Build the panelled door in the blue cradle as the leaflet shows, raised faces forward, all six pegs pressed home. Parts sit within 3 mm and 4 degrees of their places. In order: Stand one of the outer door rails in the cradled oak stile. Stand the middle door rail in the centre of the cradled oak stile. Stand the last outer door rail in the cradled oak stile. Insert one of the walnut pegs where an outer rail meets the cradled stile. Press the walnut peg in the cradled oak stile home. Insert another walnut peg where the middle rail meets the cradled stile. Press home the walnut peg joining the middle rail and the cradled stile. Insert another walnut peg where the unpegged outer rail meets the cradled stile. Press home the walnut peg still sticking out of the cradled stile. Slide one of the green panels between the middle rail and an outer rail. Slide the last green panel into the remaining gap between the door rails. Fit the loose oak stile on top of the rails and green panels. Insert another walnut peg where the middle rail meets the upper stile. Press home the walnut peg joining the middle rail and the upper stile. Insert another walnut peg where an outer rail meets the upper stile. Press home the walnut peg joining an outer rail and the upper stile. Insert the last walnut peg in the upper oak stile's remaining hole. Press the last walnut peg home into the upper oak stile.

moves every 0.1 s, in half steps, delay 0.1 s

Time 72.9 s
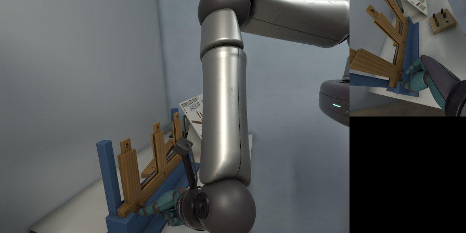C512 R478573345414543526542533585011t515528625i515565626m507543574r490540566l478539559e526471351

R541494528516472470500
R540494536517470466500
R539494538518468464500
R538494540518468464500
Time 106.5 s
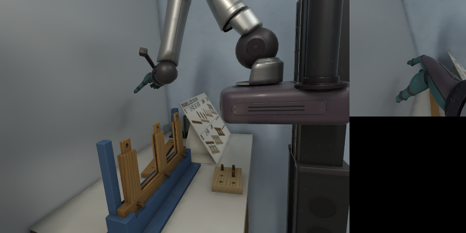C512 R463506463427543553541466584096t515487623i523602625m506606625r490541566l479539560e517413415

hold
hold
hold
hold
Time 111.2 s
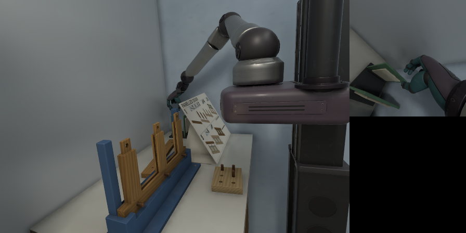C512 R497552551513593535408498540026t515526625i524567626m506567625r490540566l479539559e566450474

hold
hold
R498516499502500501500
R497532503
R495544502
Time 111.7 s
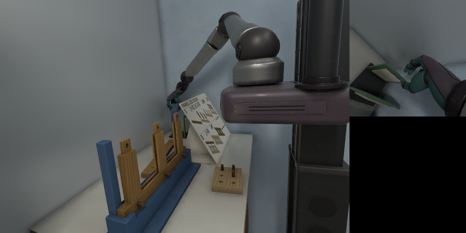C512 R496553551513593535408498540026t515526625i524567626m506567625r490540566l479539559e565450475

R497544501t500506500i500495500m500495500
R500530500
R501518498t500506500i500494500m500495500
Rt500505500i500494500m500495500
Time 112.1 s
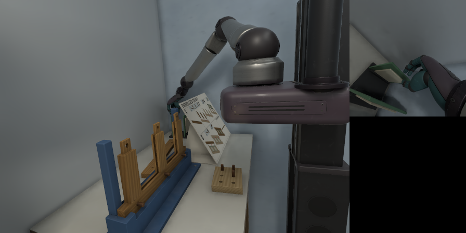C512 R496559552513593535408498540016t515532625i524562626m506563625r490540566l479539559e562454476

Rt500505500i500494500m500495500
Rt500505500i500494500m500495500
Rt500505500i500494500m500495500
Rt500505500i500494500m500495500
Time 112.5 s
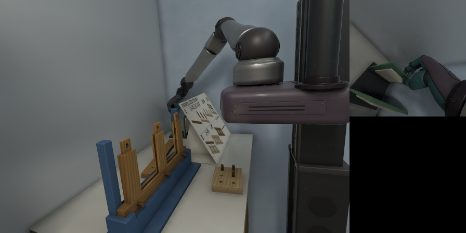C512 R496560552513593535408498540004t515537625i524556626m506556625r490540566l479539559e562454476

Rt500500499i499499499m500495500
Rt500509497i498494498m500497498
Rt502526489i497487494m499491494r500500497l500500498
Rt505539480i495481491m499485490
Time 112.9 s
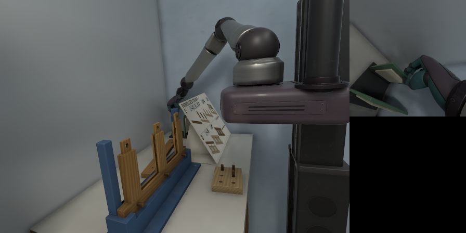C512 R496560552513593535408498540001t515538625i524554626m506554625r490540566l479539559e562454476

Rt506541476i494478489m498482489r500500497l501500497
Rm500483490r500500497
Ri492480490r500500497l501501497
Rt505540477i493479489r500500497
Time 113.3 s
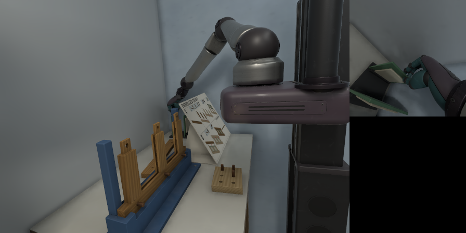C512 R496560552513593535408498540000t516539624i524553626m506554624r490540562l479539556e562454476

Ri494478489r500500497l500500498
Rr500501497l500500498
hold
R501494498
R501482498t505539477r500501498l500501499
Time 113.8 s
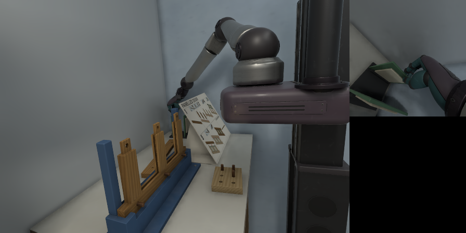C512 R496560552513593535408498539000t516539624i524553626m506554624r490541558l479540553e562454476

R501466498
R501454496
R501448492r499501499l500501499
R500446472500498504500
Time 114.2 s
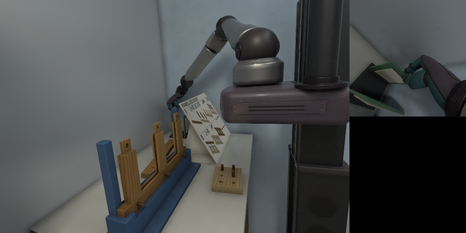C512 R496555552513593536408498540000t516539624i524554626m506554624r490542557l478541552e564451475

R497442445502496507500
R496444409503496510500
R494446380504494512500
R493450360504496512500
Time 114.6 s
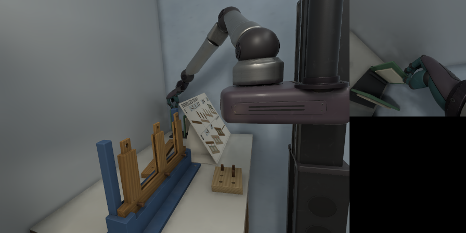C512 R495547544509593537408494538000t516539624i524554626m506554624r490542556l478542551e562438468

R491452353504496512500
R491454353503498510500
R489456355503500510500
R487458354503500508500t504539478r500501500
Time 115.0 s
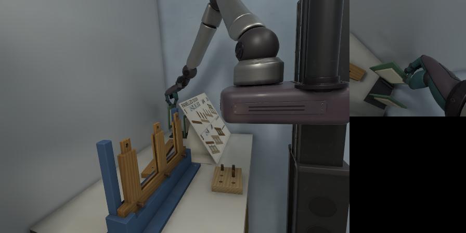C512 R493540521502592539407487535000t516539624i524554626m506554624r490542556l478542551e550421452

R485460353504502506500
R481460352505502504500
R480462351505502504500
R480462351506502502500
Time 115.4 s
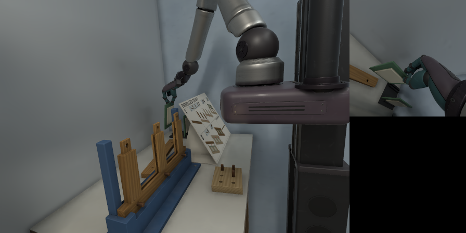C512 R490533498499591541408483536000t515539624i524554626m506554624r490543556l478542551e541411435

R479464353506504502500
R479464353
R479464353504504501500
R479464353
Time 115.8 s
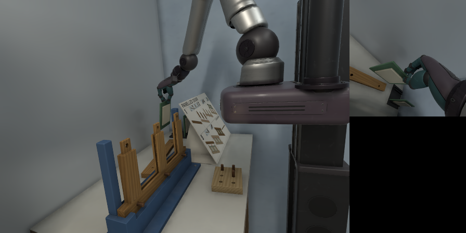C512 R486528478499590544409481536000t515539624i524554626m506554624r490543556l478542551e539406422

R478462355501502503500
R478462355
R480462355
R481462354
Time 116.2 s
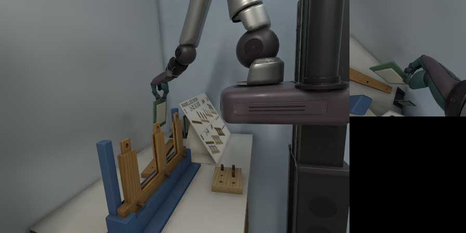C512 R482522453498589545409479537000t515539624i524554626m506554624r490543556l478542551e544401403

R480460355
R482458356
R484456357497502497500
R486452358495502496500
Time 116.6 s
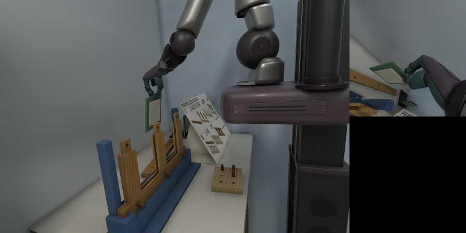C512 R478516433498589546410479537000t515539624i524554626m506554624r490543556l478542551e551399397

R487450358494502493500
R489448359492502493500
R491446360493500491500
R496444359492500488500
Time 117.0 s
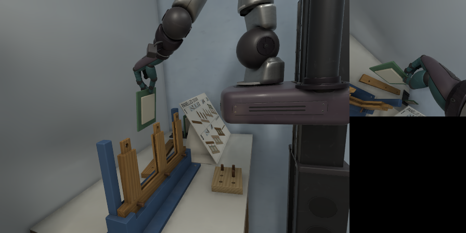C512 R475507408500590543409482538000t515539624i524554626m506554624r490543556l478542551e558399395

R499442361492500488500
R504440360490502486500
R507446368490502486500t503539478
R508474394492502486500
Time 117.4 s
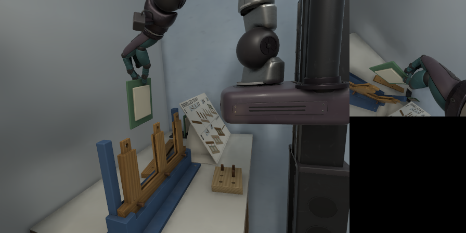C512 R475499386506592540409489539000t515539624i524554626m506554624r490543556l478542551e557399394

R507506430493502491500
R505520465496502494500
hold
hold
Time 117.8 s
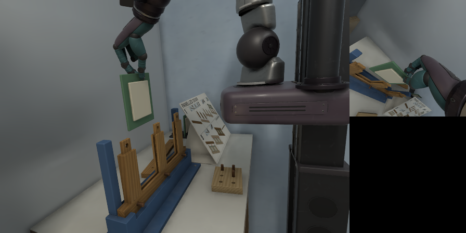C512 R476498374511592537408495540000t515539624i523554626m506554624r490543556l478542551e552399393

hold
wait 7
R503500503
R502500505
hold
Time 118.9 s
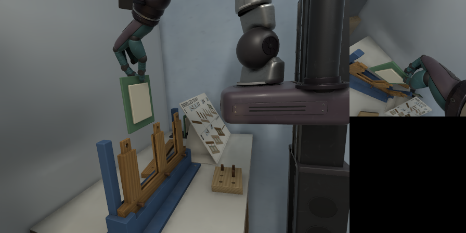C512 R476499374512592537409495540000t515539624i523554626m506554624r490543556l478542551e551399393

hold
hold
R503502503497498501500
R502504505
R502510505496498500500
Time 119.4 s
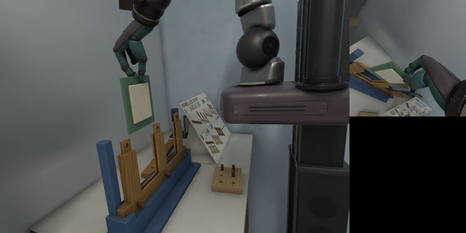C512 R476499374511592536409496540000t515539624i523554626m506554624r490543556l478542551e551399393

R503516503497498501500
R502524501
R502530501
R502534501
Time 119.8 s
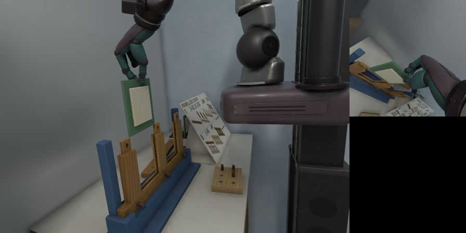C512 R476501374511593535408496539000t515539624i523554626m506554624r490543556l478542551e551399393

R501536503
R501532503
R501524503
R502516501
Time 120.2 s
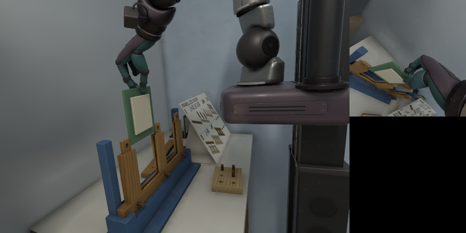C512 R476508374510593535408496539000t515539624i523554626m506554625r490543556l478542551e546400391

R504512501
R504508501
hold
hold
